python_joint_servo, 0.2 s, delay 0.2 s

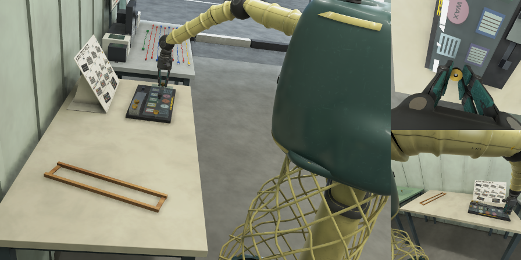R joints 95 30 27 50 -39 -52 63, 927 -497 59, 0 0 -100, 89 45 0, 23. Torso joints 845. Base. Camera -5 1194 835, 33 -81 -48, -89 -44 13
arm.servo_j([1.664, 0.523, 0.475, 0.879, -0.683, -0.909, 1.092])
arm.gripper.move(0.023)
torso.move(0.845)
base.move(0.000, 0.000, 0.000)

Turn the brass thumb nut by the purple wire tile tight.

arm.servo_j([1.686, 0.479, 0.362, 0.876, -0.548, -0.885, 1.620])
arm.gripper.move(0.015)
